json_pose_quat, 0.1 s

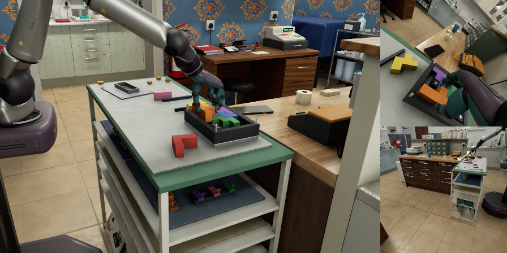R 614 -145 948, 0 1 -100, 99 11 0, 41, tips 15 19 124, 24 75 125, 6 75 125, -10 43 56, -22 41 51. Base. Camera 236 -1030 1294, 32 86 -40, 94 -34 2
{"arm": {"position": [0.614, -0.145, 0.948], "rotation": [0.002, -0.666, -0.746, -0.004], "gripper": 0.041, "thumb": [0.015, 0.019, 0.124], "index": [0.024, 0.075, 0.125], "middle": [0.006, 0.075, 0.125], "ring": [-0.010, 0.043, 0.056], "little": [-0.022, 0.041, 0.051]}, "base": [0.000, 0.000, 0.000]}

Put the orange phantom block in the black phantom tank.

{"arm": {"position": [0.614, -0.145, 0.944], "gripper": 0.026, "thumb": [0.017, 0.047, 0.116], "index": [0.023, 0.061, 0.122], "middle": [0.005, 0.060, 0.120], "ring": [-0.011, 0.043, 0.056], "little": [-0.021, 0.041, 0.051]}}
